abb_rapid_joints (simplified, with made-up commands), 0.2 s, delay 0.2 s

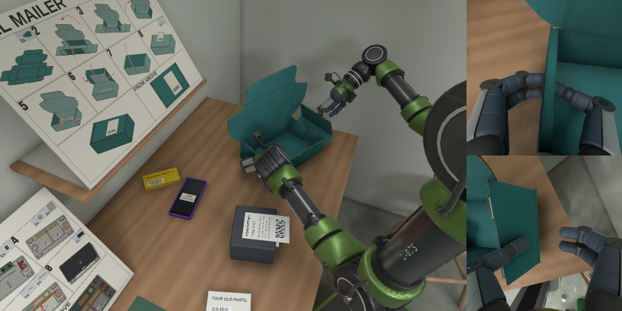R joints 14 15 90 58 -103 81, 592 -215 81, 26 25 -93, 10 -97 -23, 41, tips 0 -30 129, 12 29 131, -12 29 130. L joints -10 -1 96 39 -50 73, 610 97 23, 71 6 -70, 7 -100 -2, 5, tips 0 15 128, 12 -7 129, -12 -8 129. Torso joints 578. Camera 62 541 740, 59 -41 -70, -58 -82 -1
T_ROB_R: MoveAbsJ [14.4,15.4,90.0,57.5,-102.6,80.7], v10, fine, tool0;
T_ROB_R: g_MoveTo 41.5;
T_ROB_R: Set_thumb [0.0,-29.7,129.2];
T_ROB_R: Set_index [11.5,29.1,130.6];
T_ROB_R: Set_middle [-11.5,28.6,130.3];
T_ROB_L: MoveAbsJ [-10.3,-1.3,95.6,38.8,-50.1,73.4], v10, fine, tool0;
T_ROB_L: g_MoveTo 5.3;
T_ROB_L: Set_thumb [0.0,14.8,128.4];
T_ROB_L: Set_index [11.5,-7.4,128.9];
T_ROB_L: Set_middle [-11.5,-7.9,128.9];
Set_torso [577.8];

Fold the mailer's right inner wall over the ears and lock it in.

T_ROB_R: MoveAbsJ [8.8,14.2,90.7,60.6,-98.4,83.9], v150, fine, tool0;
T_ROB_R: g_MoveTo 42.3;
T_ROB_R: Set_thumb [0.0,-30.9,129.7];
T_ROB_R: Set_index [11.5,29.2,131.0];
T_ROB_L: MoveAbsJ [-11.8,-2.6,93.7,38.8,-43.7,70.6], v40, fine, tool0;
T_ROB_L: g_MoveTo 0.0;
T_ROB_L: Set_thumb [0.0,8.8,124.9];
T_ROB_L: Set_index [11.5,-5.9,127.3];
T_ROB_L: Set_middle [-11.5,-5.9,128.0];
Set_torso [576.9];
